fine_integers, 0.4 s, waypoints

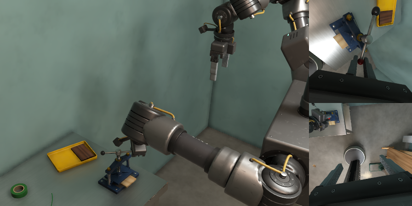R 392 -236 1239, 0 0 -100, 0 -100 0, 110. L 634 -49 902, 35 -31 -89, 55 -70 46, 18. Camera 11 1026 1907, 38 -76 -53, -88 -47 3
39185,-23616,123907,-31412,-20,66,11000,63412,-4922,90159,25397,9147,3216,1785

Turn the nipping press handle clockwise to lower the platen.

39176,-23549,123952,-31420,-29,62,11000,62820,-3936,90149,26553,7106,3655,1436
